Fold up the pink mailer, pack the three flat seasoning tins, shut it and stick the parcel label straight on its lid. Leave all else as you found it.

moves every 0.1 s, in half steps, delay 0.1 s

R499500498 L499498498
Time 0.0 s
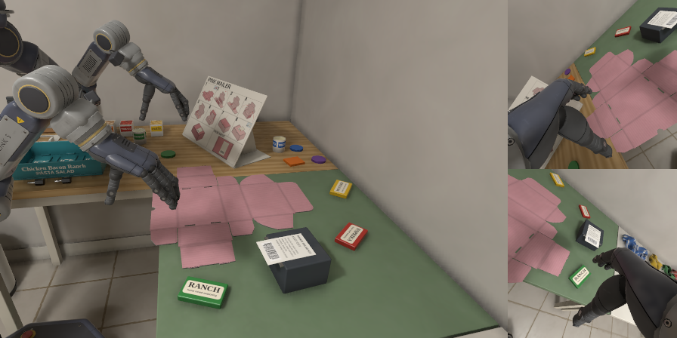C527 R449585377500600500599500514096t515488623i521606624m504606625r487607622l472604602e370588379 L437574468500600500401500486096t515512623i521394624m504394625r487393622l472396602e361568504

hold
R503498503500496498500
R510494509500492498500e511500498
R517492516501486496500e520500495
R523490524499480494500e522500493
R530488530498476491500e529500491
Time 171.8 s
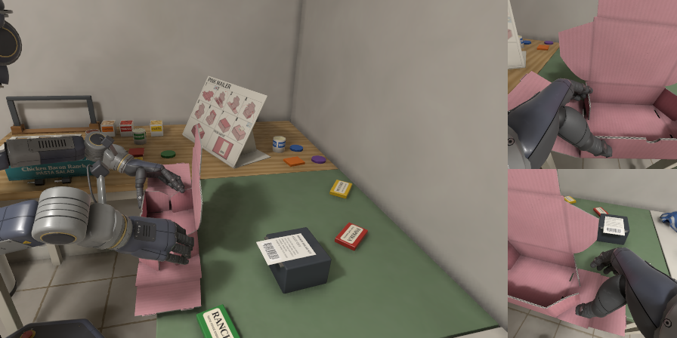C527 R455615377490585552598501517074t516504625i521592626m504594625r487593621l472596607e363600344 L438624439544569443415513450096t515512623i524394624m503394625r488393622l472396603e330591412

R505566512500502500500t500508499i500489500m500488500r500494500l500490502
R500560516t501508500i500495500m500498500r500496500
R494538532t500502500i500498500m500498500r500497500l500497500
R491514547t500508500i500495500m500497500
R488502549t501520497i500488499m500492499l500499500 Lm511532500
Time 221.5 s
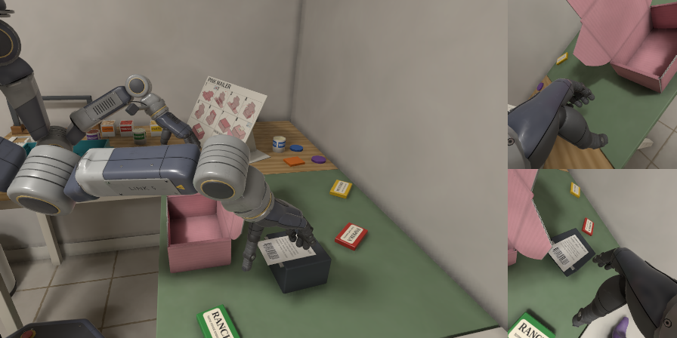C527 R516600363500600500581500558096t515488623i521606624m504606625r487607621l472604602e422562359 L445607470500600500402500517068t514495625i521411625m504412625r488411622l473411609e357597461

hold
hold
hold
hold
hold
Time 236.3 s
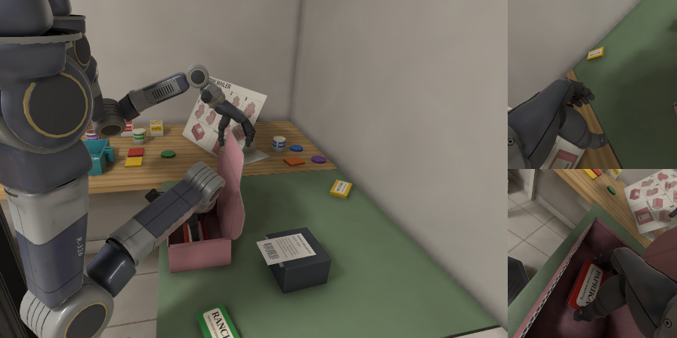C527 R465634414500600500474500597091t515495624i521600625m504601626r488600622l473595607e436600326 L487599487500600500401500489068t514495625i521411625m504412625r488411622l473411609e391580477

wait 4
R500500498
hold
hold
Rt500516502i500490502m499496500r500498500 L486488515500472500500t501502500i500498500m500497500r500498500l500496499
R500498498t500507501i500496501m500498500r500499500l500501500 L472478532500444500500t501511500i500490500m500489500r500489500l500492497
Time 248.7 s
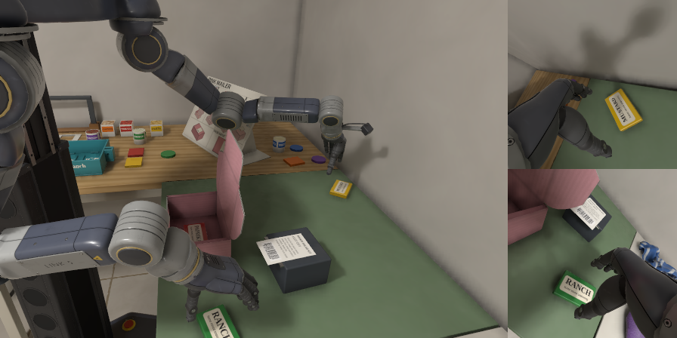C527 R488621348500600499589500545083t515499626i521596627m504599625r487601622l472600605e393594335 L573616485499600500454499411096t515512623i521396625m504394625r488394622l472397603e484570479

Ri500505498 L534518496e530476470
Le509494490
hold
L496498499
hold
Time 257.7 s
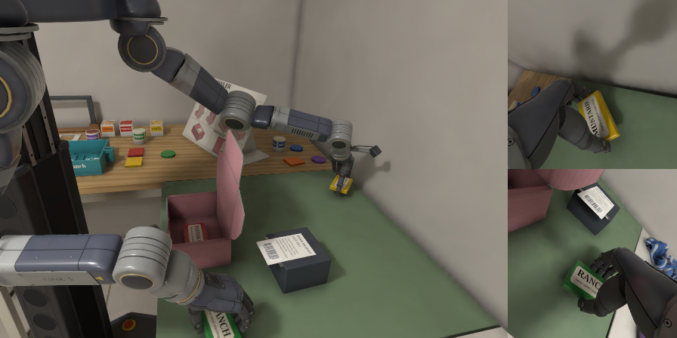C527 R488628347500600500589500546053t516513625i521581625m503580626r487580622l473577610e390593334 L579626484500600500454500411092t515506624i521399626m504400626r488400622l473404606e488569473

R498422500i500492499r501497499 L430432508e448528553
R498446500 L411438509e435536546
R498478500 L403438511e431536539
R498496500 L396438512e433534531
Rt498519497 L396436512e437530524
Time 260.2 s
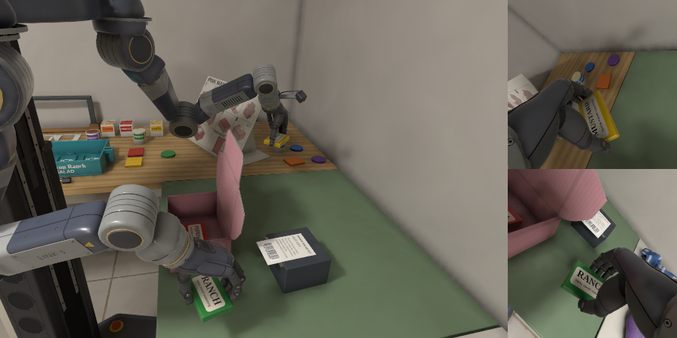C527 R478616354500600499584501554053t515512625i521580625m503580625r488580621l473577610e386595334 L513597500500600500462500407092t514506624i521399626m504400626r488400622l473404606e435583491

B442485557
B441485559
B442486558
B447487553
Lt502480502r500503501 B455489545
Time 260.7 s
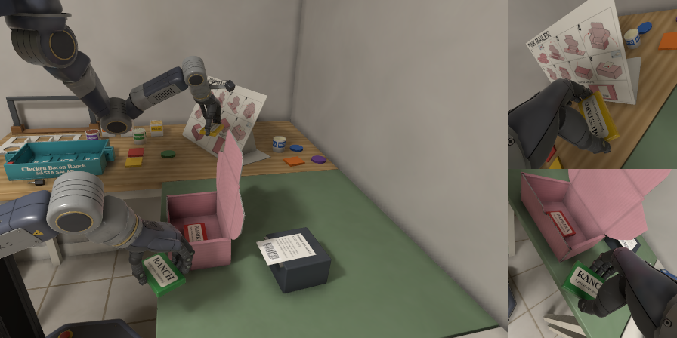C527 R456616364500600500572500569053t516512625i521580625m503580625r488580621l473577610e373595328 L461596514500600500481500402092t514506624i521399626m504400626r488400622l473404606e392583491

B465492535
B477495523
hold
hold
hold
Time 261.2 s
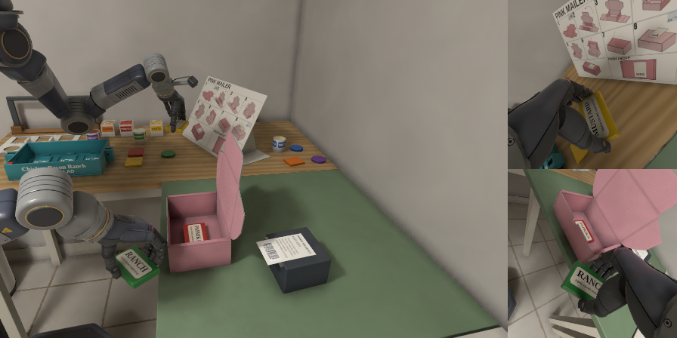C527 R445616367500600500565500576053t515512625i521580625m503580625r488580621l473577610e364596322 L436596516500600500490500400092t515506624i521399626m504400626r488400622l473404606e365583487

hold
hold
hold
Lt500480502r500502500
hold
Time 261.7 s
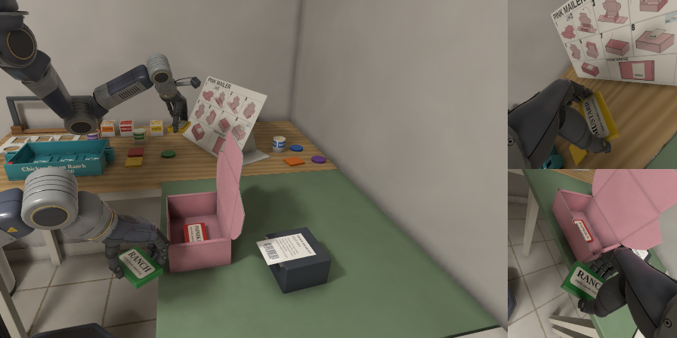C527 R445616367500600500566500576053t516512625i521580625m503580625r488580621l473577610e364595322 L437596517500600500490500400092t515506624i521399626m504400626r488400622l473404606e366583487

hold
hold
R528486462500508500500
R558474430500518500500
R575468438502528500500
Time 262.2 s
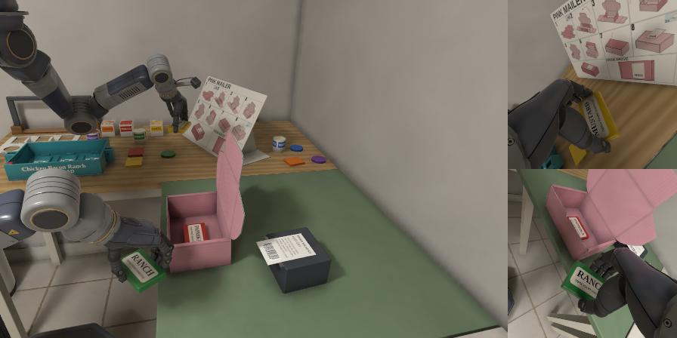C527 R450614362500600499569500573053t515512625i521580625m503580625r488580621l473577610e366596325 L437596517500600500490500400092t515506624i521399626m504400626r488400622l473404606e366583487

R574472469500534500500
R546482530500532500500
R514494586500526500500
R495498612499522498500
R492500615499522498500 Lt499480502r501503501
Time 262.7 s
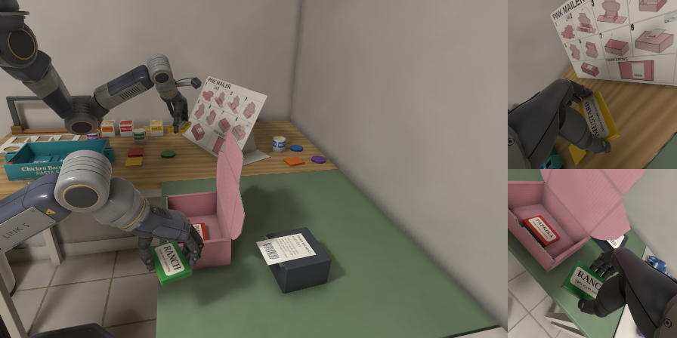C527 R462610368499600500586501552053t515512625i521580625m503580625r488580621l473577610e379600337 L437596517500600500490500400092t515506624i521399626m504400626r488400622l473404606e366583487

R495504614500522498500
R497506613502522499500
R501506614502520499500
R504508610500520500500 Lr500502500
R507518598500518500500
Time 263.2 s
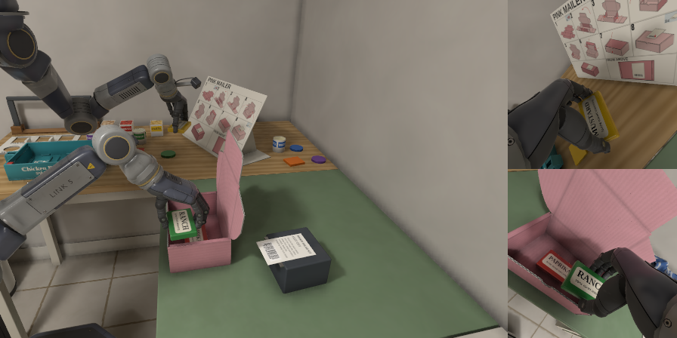C527 R462612400500600500594500534053t515512625i521580625m503580625r488580621l473577610e386600344 L437596517500600500490500400092t514506624i521399626m504400626r488400623l473404606e366583487

R511530581502516499500
R513546547i500494500m501492499r499498500
R513556515
R509554498
R505544497
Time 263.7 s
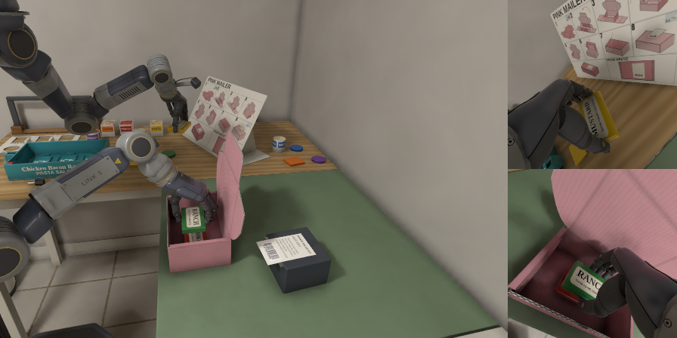C527 R465623415500600500597500525053t515513624i521581626m504580626r487580622l473577610e390598353 L437596517500600500490500400092t514506624i521399626m504400626r488400622l473404606e366583487

R500536498 Lt502480502r500503501
R499532498
R499520498
hold
Lr500501500
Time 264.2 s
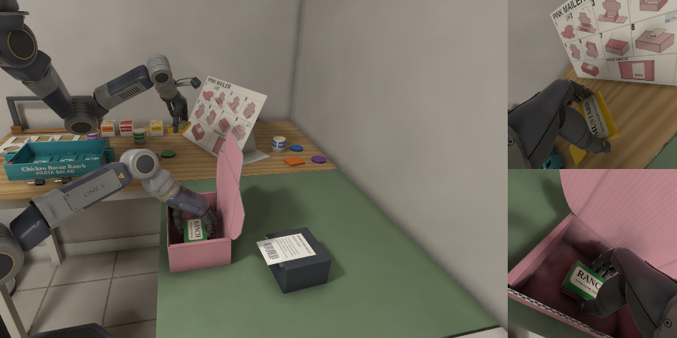C527 R466632415500600500597500525053t515513624i521581626m504580626r487580622l473577610e389599350 L437596517500600500490500400092t515506624i521399626m504400626r488400623l473404606e366583487

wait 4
R500498498
hold
hold
R499498498
hold
Rt499509499i500496500m500495499r500498500 L501498478500514500500t500481502r501503500
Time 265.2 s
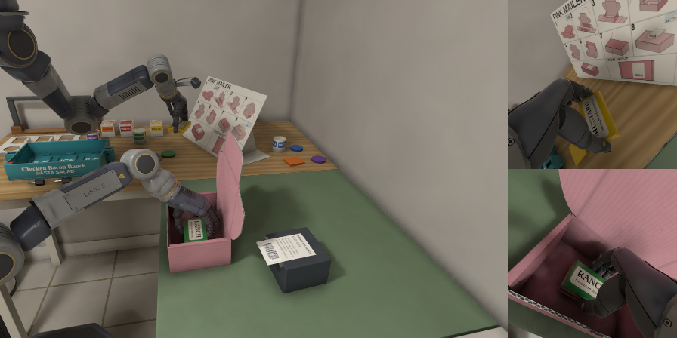C527 R466631415500600500597500525053t515513624i521581626m504580626r487580622l473577610e389599350 L437596517500600500490500400092t515506624i521399626m504400626r488400622l473404606e366583487

R499498498t499500500i500499500m500499500r500499500 L508498440500542500500
R499496498t500499500i500502500m500502500r500502500l500502500 L513498415500560500500
R499494496t500498500i500503500m500503500r500503500l500503500 L515496407500566500500e473516483
R499494498t500497500i500504500m500504500r500505500l500505500 L515496407500566500500e474510488
Rt500493500i500507500m500507500r500508500l500510500 L514498409500566500500e478508488
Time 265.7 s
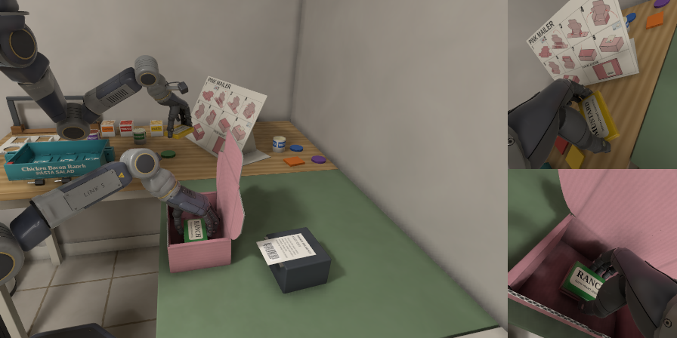C527 R466631414500600500597500525057t515510624i521583626m504582626r487582622l473579610e389599350 L440596501500600500453500412092t515506624i521399626m504400626r488400622l473404606e361586483

R498478500t500495500i500505500l500508500e499498514 L516500409500566500500e484508490
R497442497r501503500 L516498409498566500500e491504496
R492418484504500501500l500503499 L514500409498566500500e494502499
R487416462509500504500 L512504410500564500500e497498503
R486436433517500508500 L512508410500564500500e501496506
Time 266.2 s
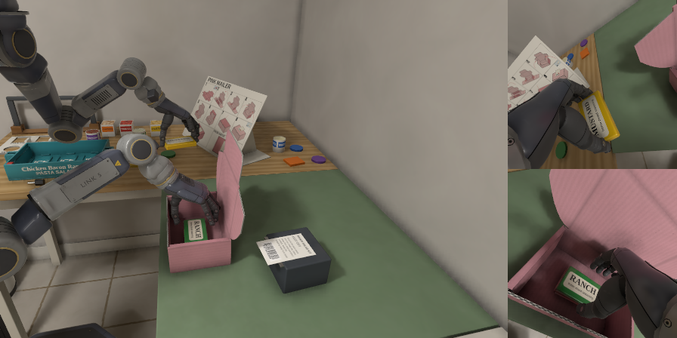C527 R465620413500600501597499525069t515504624i521589626m504589626r487589622l473589609e389598353 L445596477500600500410500457092t515506624i521399626m504400626r488400622l473404606e357588481

R487466402526500512500t500501500 L513512413498566500500e504494507
R496484382530498513500 L513520413498566500500e508494508
R507486378532498514500 L511526414500566500500e514494512
R518484383534498514500 L510530416500566500500e519492513
R530482388534498514500 L512534418500564500500e527490515
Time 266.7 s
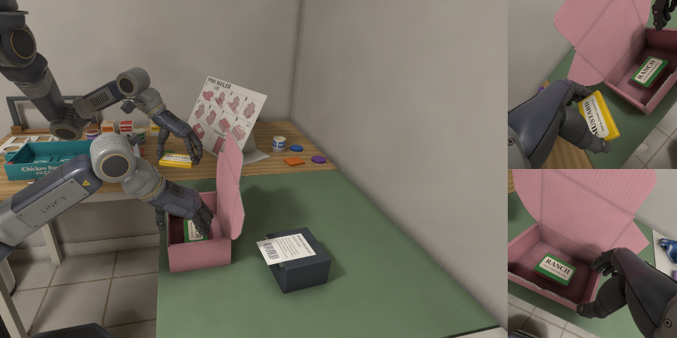C527 R464610388490596524596504526069t515505624i521589626m504589626r488589622l473590609e383600341 L448601453500600500402500518092t515506624i521399626m504400626r488400622l473404606e359586483

R535480389532498514500 L514534419498564500500e539484516
R539480390532498514500 L518530420498566500500
R552482404537498515500 L523526421500566500500
R573486429543498519500 L530520421500566498500
R590490470543498519500 L537516423500566500500t499481502i500509502r500504501
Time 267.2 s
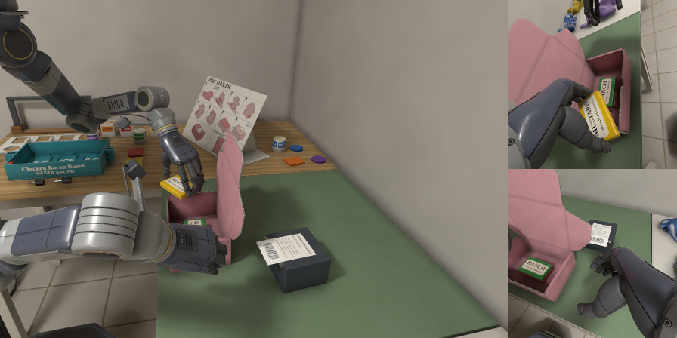C527 R474605360477581554595508530069t515505624i521589626m504589626r488589622l473590609e400597351 L453610431499600500431499572092t515506624i521399626m504400626r488400622l473404606e373581487

R597494517537498515500 L545516425498564500500
R597500550534498514500 L541526440499550498500
R593504564532500514500 L528544468499530498500
R587504567530500513500 L517552490500514498500t501480502i500508502r500502500
R579504563526500511500 L508548500
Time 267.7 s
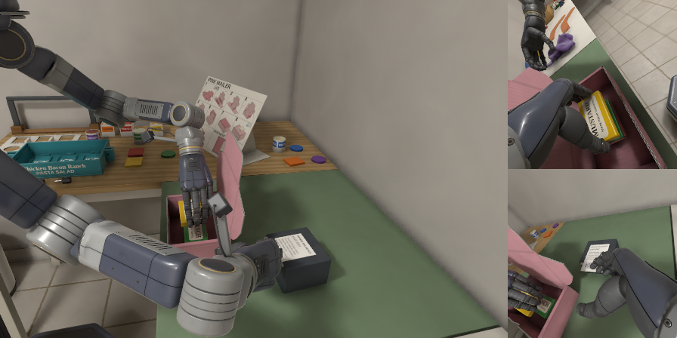C527 R502602367463549579593511536069t515505624i521589626m504589626r488589622l473590609e432581352 L464619414500600500475500597092t514506624i521399626m504400626r488401622l473404606e396575480

R569504554522500510500 L503542503e500508492
R539504534 L500538502e499506494
R509504513501502502500 L500532500
L498518501
R497504503500502500500
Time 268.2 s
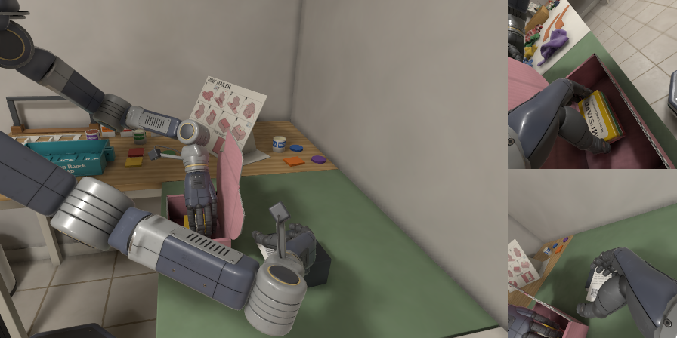C527 R514602376460536585592511539069t515505624i521589626m504589626r488589622l473590609e439575350 L466628414501600499476501597093t514507624i521399626m504400626r488401622l473404606e395576478

R501504502 L498514501501500502500
Lt502480502r500503501
L496514501
hold
hold
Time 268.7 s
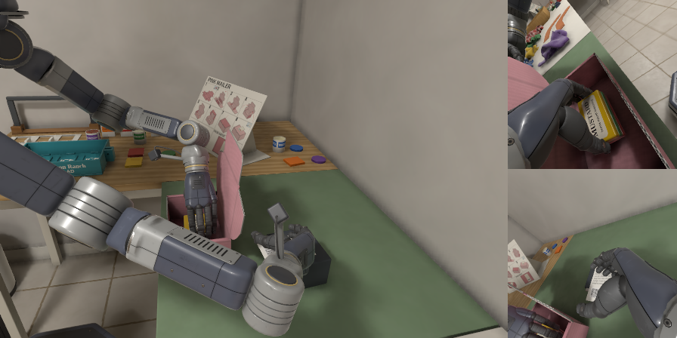C527 R514603377461536585592511538069t515505624i521589626m504589626r488589622l473590609e439575350 L466628414501600499476501597092t514507623i521399626m504400626r488401623l473404606e396576478

R498500501
hold
hold
R497498505i500501500m500499500r500499500l499500500
R486498525t500505500i500497500m500495500r500495500l500496500
R471498542l500496500
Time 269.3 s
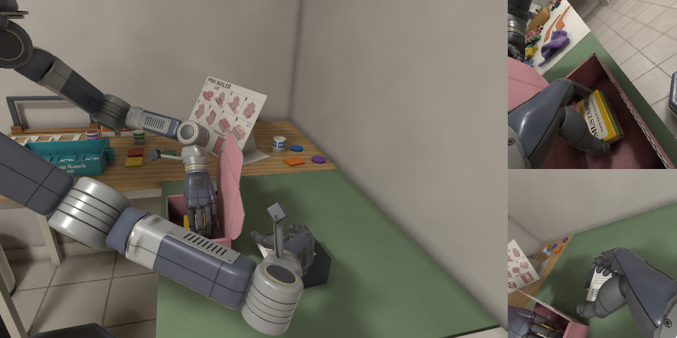C527 R514603377461536585592511538069t515505624i521589626m504589626r488589622l473590609e439575350 L466628414501600499476501597092t514507623i521399626m504400626r488401623l473404606e396576478

R460494536501498494500t500505500i500497500m500495500r500495500l500498499 Lt503480502i499508502m500501500r500502500
R454490518503496488500t500504500i500496500m500496500r500496500
R454490503503494486500
R451492498506492485500i500496500l499499500
R451494498506488483500t500503500i500499500m500498499e475516510
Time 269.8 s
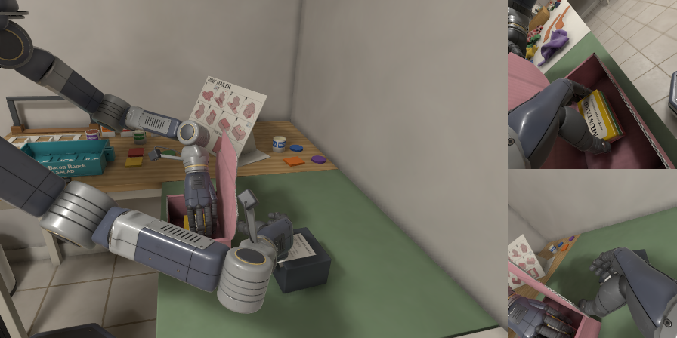C527 R504601384461537584592504540055t515513624i521583626m504582626r488582622l473585609e429582357 L466629414501600499476501597092t515506624i521398625m504400625r488400622l473404606e396576478

R452498503503486486500t500499500i500498500m500499500
R454500511502486492500
R454502522500484500500t501495500
R459500533499482506500
R467498541498480510500t502494500m500500499
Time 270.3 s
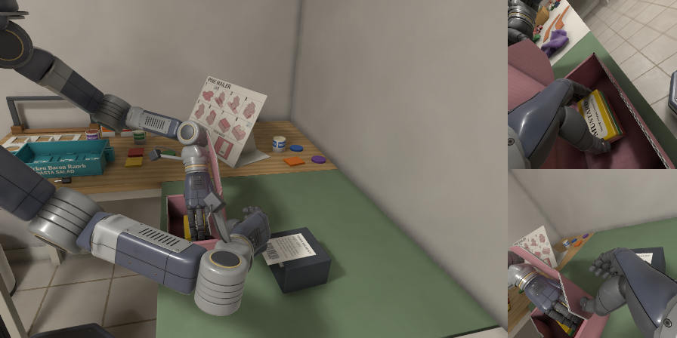C527 R491601386455539580586494551049t514516624i521581626m504581626r488581622l472583610e422587360 L466629414500600499476501597092t515506624i521398625m504400625r488400622l473404606e396576478

R478498548497482512500
R486498548498484510500t503496501
R491498529499490506500
hold
Rt502501500
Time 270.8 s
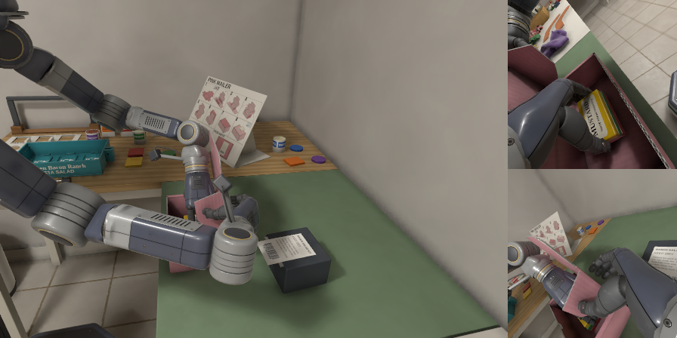C527 R485600396440536571577502564056t515509625i521581626m504580625r488581622l472583610e422585362 L466629414500600499476501597092t515506624i521398625m504400625r488400622l473404606e396576478

Rt502502500
Rt502502500
Rt502502500
R498500501t501500500i500496500m500496501r500496500l500497500
R487502501502500492500t500499500i500495500r500495500l500496500
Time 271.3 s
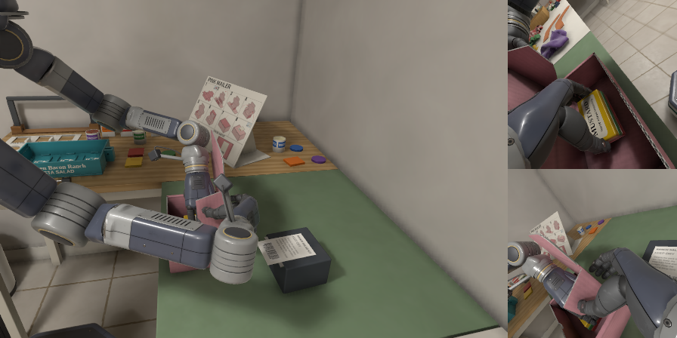C527 R485600396440536571577502564055t516510625i521581626m504581625r488581622l472583610e422585362 L466629414501600499476501597092t515506624i521398625m504400625r488400622l473404606e396576478

R477504501503502486500t499499500i500495500m500495500r500495500
R481502502502504490500i500494500m500494500r500495500l500496500
R490500506501504496500i500499500m500494500r500495500
R495500511502508500500t501502500i500498500m500499500r500494500l500494500
R494500517502510500500t502509500i500495499m500499499l500494500
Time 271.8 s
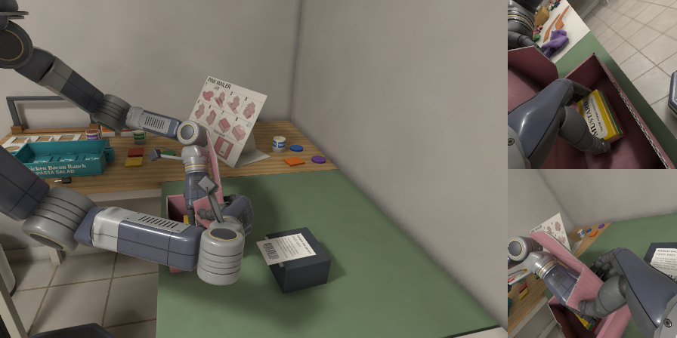C527 R482601397445539573579496562050t514509624i521575626m504574626r488573622l472577610e417588362 L466629414501600499476501597092t515506624i521398625m504400625r488400622l473404606e396576478

R496500517500512500500m500500499
R498500518500514500500t501509499i500495499m500497499l500496500
R500500516502514500500i500495499m500496499r500498499l500496500
R501500515501514502500t500505500i500494500m500496500r500499500l500496500
R503498513500512500500m500497500l500497500
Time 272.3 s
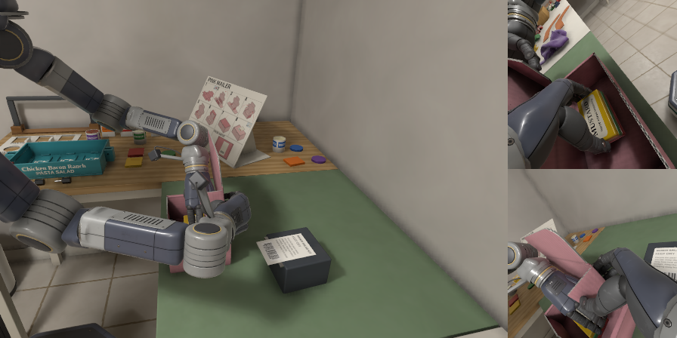C527 R482601401454539580586495551036t515519624i521569625m504570624r488569621l472569610e409591364 L466629414501600499476501597092t515506624i521398625m504400625r488400622l473404606e396576478

R503500511500510500500t500505499i500495499m500497500l500497500 Lt501481502m500503500r500504501
R504500509502508500500t500508499i500494499m500496500r500499500l500496500
R504500509500506500500t500509499m500496500
R502500507t500508499i500495500m500497500r500498500l500497500
R501500504t500509498i500494499m500496499l500497500
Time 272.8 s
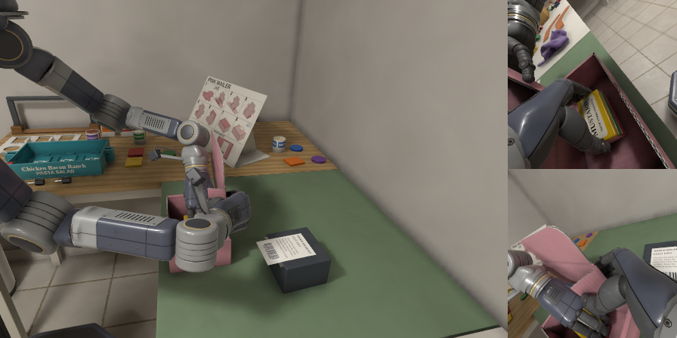C527 R484601404460538583589496545025t515524624i520564624m504565625r488568622l472564610e406592364 L466629414501600499476501597092t515506624i521398625m504400625r488400622l473404606e396576478

R501500504t500508498i500492498m500496499r500498500l500497500
Rt500508498i500492498m500496499l500497500
R500500502t500508499i500493499m500497500r500498499
Rt500508498i500494499m500497500r500498499l500498500
Rt500509498i500493498m500496500l500497500
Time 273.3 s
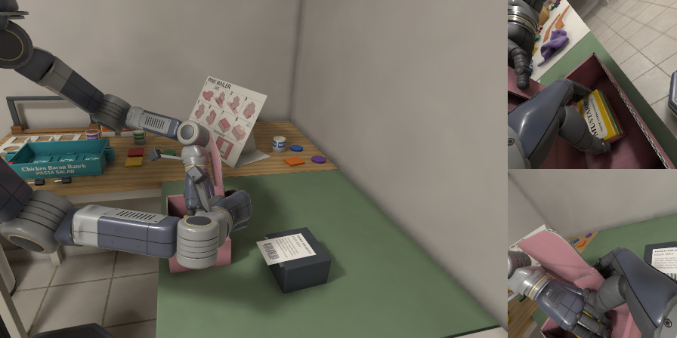C527 R484601405461539583590496544011t515533622i521557624m504559624r488565621l472559610e406592365 L466629414501600499476501597092t515506624i521398625m504400625r488400622l473404606e396576478

Rt500506499l500497500
Rt500507498i500493498m500497499l500497500
Rt500511497i500491498m501496499
Rt500514496i499490497m501495499r500499500
Rt501515495i499490496
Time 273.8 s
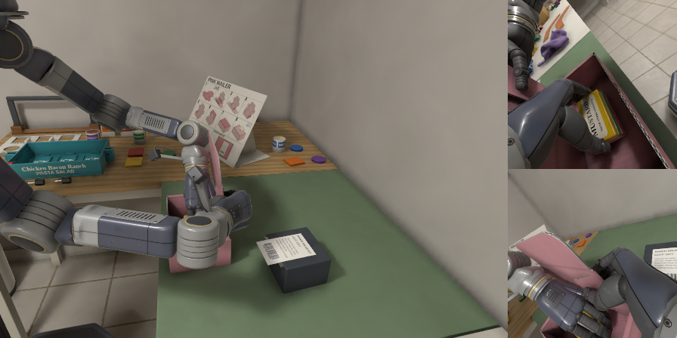C527 R484601405461539583590496544006t515534623i521555624m504556624r488564621l472555610e406592365 L466629414501600499476501597092t515506624i521398625m504400625r488400622l473404606e396576478

Rt501519493i499487495m500493497l500497500 Lt501486502i500507502m500502501r500502500
R500504500t501520493i499486495m500492497r500499500 Lt500495501i500502501m500501500r500501500l500499500
R500508500t501521492i499486495 L496510501t500501500i500499500m500499500r500499500
R498514500t501523491i499485494m500492497r500499500l500498499 Lt500502500i500498500m500498500r500498500l500498499
R498516500t501524490r500499500 L498504501t500502500m500496500r500497500l500497499
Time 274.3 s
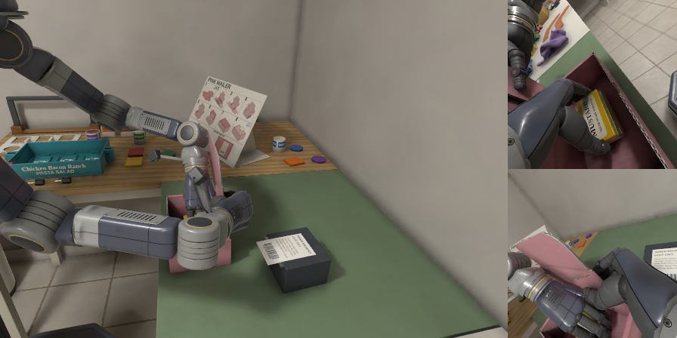C527 R484601405461538584590495544005t516534623i521554625m504554624r488562621l472552609e407592365 L466629414500600499476501597096t514509623i520396625m504399625r488399622l473403606e396577478

R498516500t501525489i499484493m501492496r500498500l500499500 Lt500503500m500496500r500496500l500497498
Rt500526489m501491496 L498494501t501504499m500496500r500496500l500494497
Rt500527488i498483492r500498500 L488472497502500492500i501499500l499494497
R498514501 L476446496504498484500t501501500i501498499
Rt499529487m501490495r500498500 L466424506499496485500t501499501r500499499
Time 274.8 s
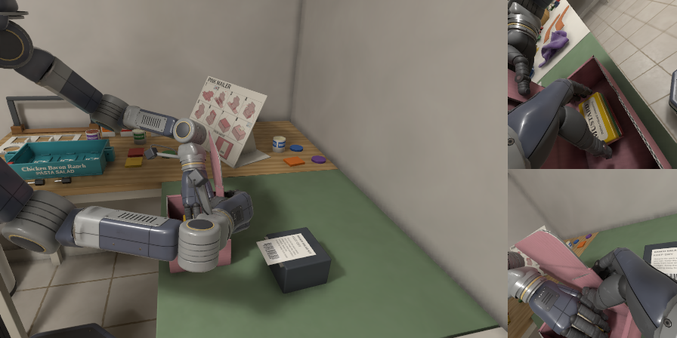C527 R485601405461538584590495544004t517534623i523554625m504554625r488560621l472551609e407592365 L464625414504600501476500597096t515514622i521396625m504394625r487394622l472397603e394577479

L461414525493490494500t500498501e458496537
Ri497482492r500498499 L456438561484482504500e435504538
L453470591476476515500
L452484606472474520500
L453484608472474520500
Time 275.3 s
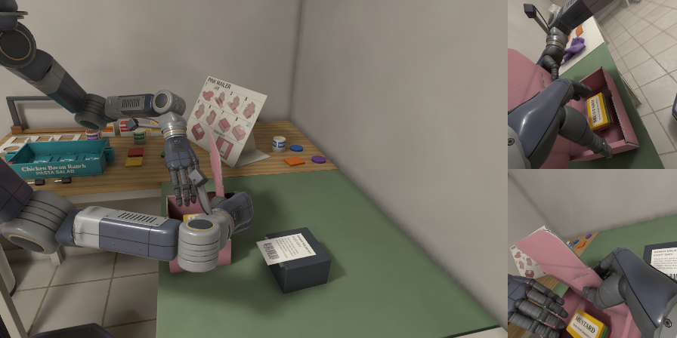C527 R485601405461538584590495544004t517535623i518554625m506554625r488557620l472551609e407592365 L452610428504599489461512591096t515512623i521394624m504394625r487393621l472395602e377579487

L455482608471472520500e421512503
Rt498529487m499490494 L457482609471472520500e433504504
L456482611472472520500e446500503
L458482611472472520500e456496504
Rt497528487i502481491 L458480611471472520500e463490507
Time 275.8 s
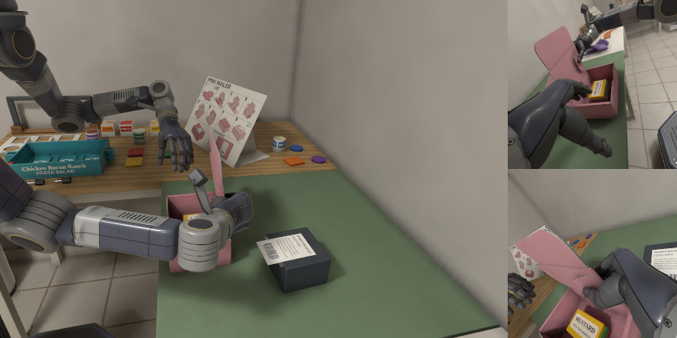C527 R485601405461538584590494544004t517535623i518554625m504554624r488557620l472551609e407592365 L440604457494592462436525572096t515512623i521394624m504394625r487393621l472395602e356583488

L464480606471472520500e474486514
L492484593466468522500e496484517
L526486572461462525500e518484519
L567492531463464524500e540490514
Rt496528487i502481491m501489494 L596500493468468521500e554496505
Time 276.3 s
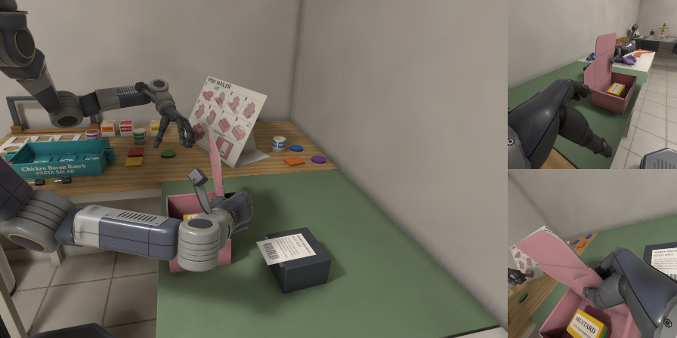C527 R485601405461538584590494544004t516535623i518554625m504554624r488557620l472551609e407591365 L438599480494573432412528538096t515512623i521394624m504394625r487393621l472395602e352579491

L609504473471470520500e562500499
L611504467473472518500e561500494
Rt495528487i500483492 L611504465473472516500e562500490
L611504465473470516500e563498487
L609504465473470518500
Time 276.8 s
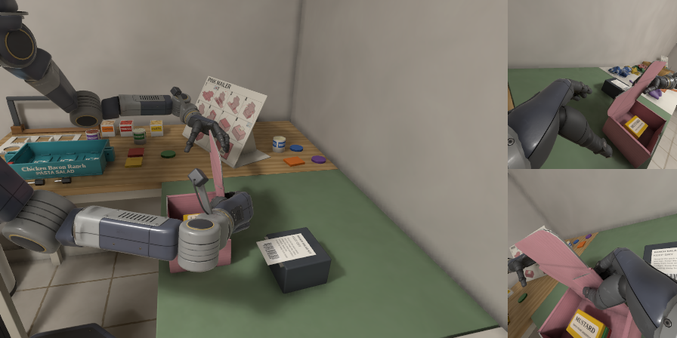C527 R485601405461538584590495544004t516535623i519554625m503553624r488557620l472551609e407591365 L471599472505548413401516503096t515512623i521394624m504394625r487393621l472395602e372578490

L601504467475474517500
L563502478485484509500
L521502489
Rt494528487i500482492
L499500498502498500500
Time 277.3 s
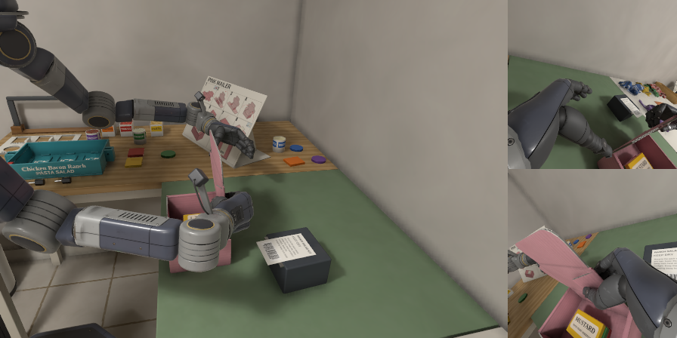C527 R485601405461538584590495544004t516535623i520554625m503553624r488557620l472551609e407591365 L486599468512538408401508490096t515512623i521394624m504394625r487393621l472395602e381577488

Rt493528487i498484493m502488494
Ri495488495m502489494 L500500498500500500500
Ri497486494
Ri501483492
L499498494t500496501i500508502m500504500r500505500l500503502
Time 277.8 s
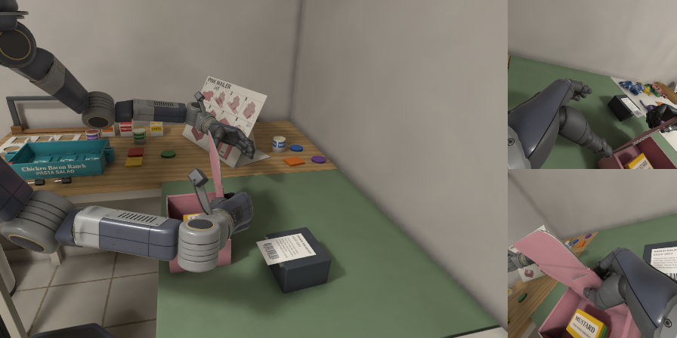C527 R485602405461538584590495544004t515534623i519553625m506553624r488557620l472551609e407592365 L486599468513538408401508489096t515512623i521394624m504394625r487393621l472395602e381578488

L501498471t500489502i500517502m500512500r500513500l500509505
L500500449500498500500t500487501m500512500r500513500
L486498447500500498500t500488500i500504500m500512500r500511500l501509504e476520490
L470496462500502498500t500496500i500502500m500505500l501504502
L460498470500506498500t500497500m500504500l500504502
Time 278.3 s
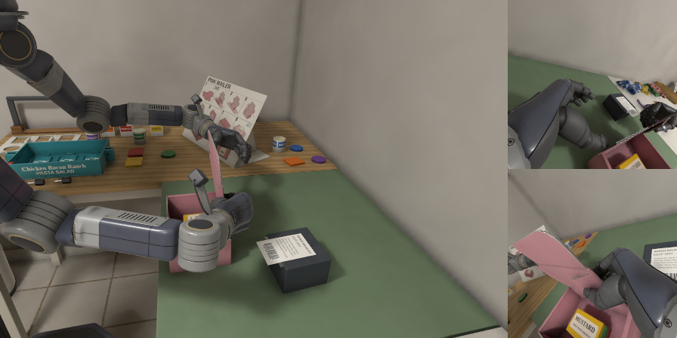C527 R485602405461538584590495544004t515534623i519553625m506553624r488557620l472551609e407592365 L484599458513538409401509489073t515497625i521409626m504409625r487409621l472406608e377581486

L456500469502510499500t500496500m500501500
L460502461502514500500t501491500i500504500m500502500
L470502456500514500500t501485499i499508499m500505499
Ri500485493l501498499 L479502450500514500500t500506500i500499500m500501500
L486500447502514500500t500514500i500496500
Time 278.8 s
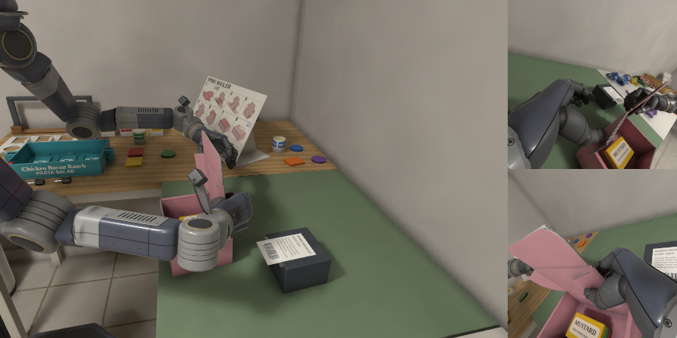C527 R484602405460538584589495545004t514534623i519552625m506553624r488557620l472552610e407592365 L474599449505539408400510499051t515481624i521417625m504413625r487411621l472409609e370585483

Ri501484492 L495500443502514500500t501518500e512496501
R498512500500502500500i503483492l502496498 L499500444502514499500t502514499
R492510498502502492500t497529488i500487494l501494498 L493502459504508491500t503511499
R486508497504502483500t498529487i498492496e476508498 L485504478504502483500
R481510495503502478500i500488494m499489493 L478506488505500479500
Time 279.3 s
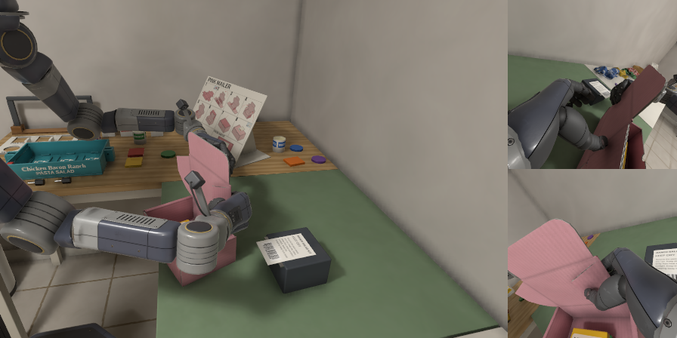C527 R484602405462538584589490545004t512533623i520552624m506553624r488557620l472555610e406592364 L472599438497542409401514510071t514497624i521412626m504412625r487411621l472409609e372585482

R480510497504502476500 L476508488506500477500t502505500
R480510497505504479500 L478510490506500477500
R480510497505504479500t499528489i499488495l503492497 L478512490506500477500t500505500
R481512495504504476500 L478512490506500477500
R480512497504502476500 L478514490506500477500t498504499
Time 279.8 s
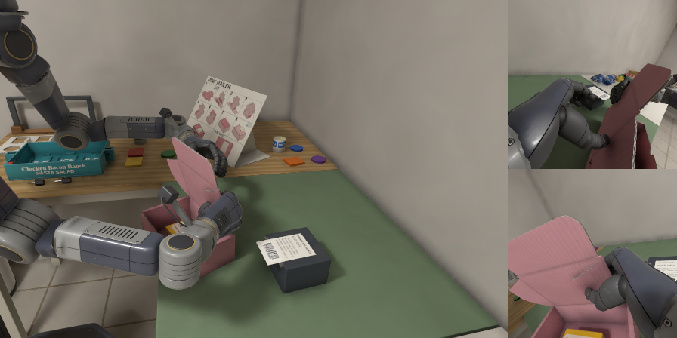C527 R479602403470540587584469543004t512534623i521553625m505553624r488557620l471556611e399595362 L467601436506546412406533511069t517496625i521412626m504412625r487411621l472409609e365591475

R482514500503502478500t500527489m500488493l504491497 L480516491506500477500
R484518500503504478500 L482516491506500477500
R482520500503504478500m499487492 L481516493506500477500t498506500
R482522500503504478500m497486491 L481518493506498477500t498507500e482512473
R483524502503504478500 L482520491506498477500
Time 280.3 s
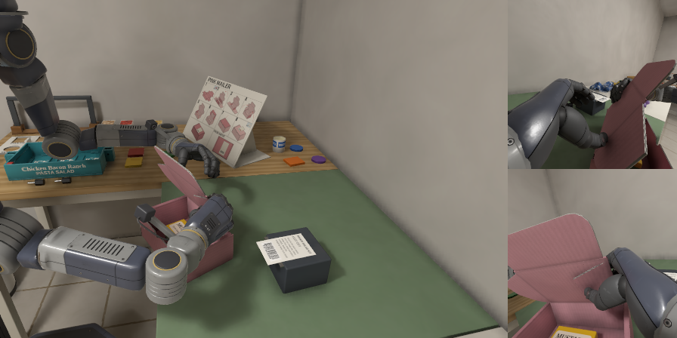C527 R475604401479540589576449541004t513534623i521552625m509553624r488557620l472557611e393597358 L463604435516549414415552513066t516492624i521412626m504412625r487411621l472409609e360595467

R484522504503502478500t500527489i499488495m496485491l505490496 L482520498507500479500t498510499
R490520508501502488500t506531486i499484492m497492497l501493498 L482514524505502487500
L480500555503498495500t497513499
L479476567512488503500t498513499
L478452554522476510500
